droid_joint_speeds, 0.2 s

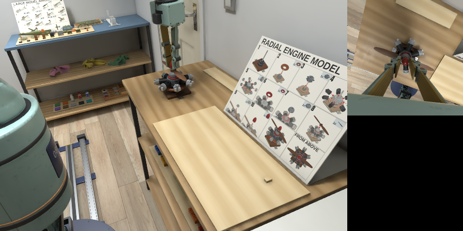R joints -23 37 118 0 25 8, 645 262 943, 0 0 -100, 26 -96 0, 32. Torso joints 166. Camera 292 -753 1353, 26 80 -53, 93 -36 -9

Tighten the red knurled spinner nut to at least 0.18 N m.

[0.00, 0.01, -0.01, 0.02, 0.00, -1.59, 0.82, 0.000]
